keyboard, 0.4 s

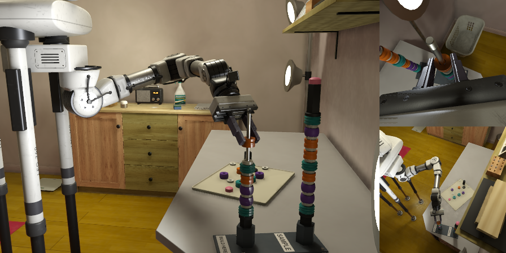R 140 214 854, 31 67 -67, -91 -1 -42, 31. Base. Camera 499, 0 21 98, 100 1 0

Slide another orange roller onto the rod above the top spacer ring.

> a1 f30 x31
